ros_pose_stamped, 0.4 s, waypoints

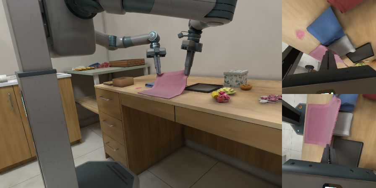R 578 -250 840, -17 14 -98, 99 2 -17, 3. L 574 -28 834, -26 -37 -89, 84 -54 -3, 3. Base. Camera -209 -832 962, 59 77 -23, 78 -62 -9
right_pose: {position: {x: 0.5782, y: -0.2501, z: 0.8399}, orientation: {x: -0.701, y: -0.704, z: 0.009, w: 0.111}}
right_gripper: {position: 0.0030}
left_pose: {position: {x: 0.5741, y: -0.0284, z: 0.8339}, orientation: {x: 0.851, y: 0.470, z: -0.211, w: 0.101}}
left_gripper: {position: 0.0025}
base: {forward: 0.0000, left: 0.0000, turn_left: 0.000}

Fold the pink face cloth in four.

right_pose: {position: {x: 0.5799, y: -0.2499, z: 0.8404}, orientation: {x: -0.701, y: -0.704, z: 0.010, w: 0.112}}
right_gripper: {position: 0.0034}
left_pose: {position: {x: 0.5747, y: -0.0282, z: 0.8335}, orientation: {x: 0.851, y: 0.471, z: -0.211, w: 0.100}}
left_gripper: {position: 0.0038}
